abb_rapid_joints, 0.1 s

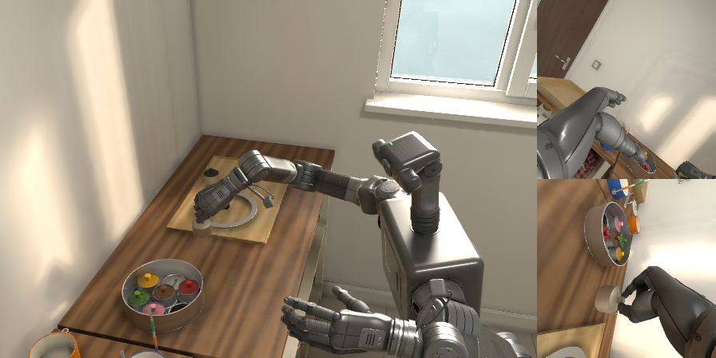R joints 82 48 -47 107 54 -81 -18, 601 -246 990, 49 -40 -78, 62 78 -1, 3, tips 15 34 124, 16 59 126, 7 45 63, -10 43 56, -22 42 51. L joints 35 60 48 140 83 -76 94, 354 302 1218, 59 -80 -14, -79 -53 -29, 96, tips 15 12 123, 21 -106 124, 4 -106 125, -13 -107 122, -28 -104 102. Torso joints 180. Base. Camera 465 926 1858, -4 -84 -53, -100 4 1
T_ROB_R: MoveAbsJ [82.1,48.0,-47.2,107.5,54.3,-80.6,-17.6], vmax, fine, tool0;
T_ROB_R: g_MoveTo 3.0;
T_ROB_R: Set_thumb [15.2,33.8,124.2];
T_ROB_R: Set_index [15.6,59.0,125.7];
T_ROB_R: Set_middle [6.8,44.8,63.3];
T_ROB_R: Set_ring [-9.7,42.6,56.0];
T_ROB_R: Set_little [-21.9,41.8,50.7];
T_ROB_L: MoveAbsJ [34.6,60.1,48.1,139.5,82.5,-76.0,94.5], vmax, fine, tool0;
T_ROB_L: g_MoveTo 96.0;
T_ROB_L: Set_thumb [15.0,12.0,123.1];
T_ROB_L: Set_index [21.1,-105.6,124.2];
T_ROB_L: Set_middle [4.0,-106.2,125.3];
T_ROB_L: Set_ring [-12.6,-106.9,121.5];
T_ROB_L: Set_little [-28.2,-104.4,102.2];
Set_torso [180.2];
Set_base [0.0,0.0,0.0];

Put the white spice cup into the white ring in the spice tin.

T_ROB_R: MoveAbsJ [84.4,39.6,-49.5,100.2,54.0,-78.3,-22.3], vmax, fine, tool0;
T_ROB_R: g_MoveTo 0.0;
T_ROB_R: Set_thumb [15.9,44.4,120.2];
T_ROB_R: Set_index [17.7,48.5,121.4];
T_ROB_R: Set_middle [6.8,44.7,63.1];
T_ROB_R: Set_ring [-9.8,42.8,56.0];
T_ROB_R: Set_little [-21.6,41.8,50.6];
T_ROB_L: MoveAbsJ [34.6,60.0,48.1,139.5,82.6,-76.0,94.4], vmax, fine, tool0;
Set_base [-0.3,-0.1,0.0];
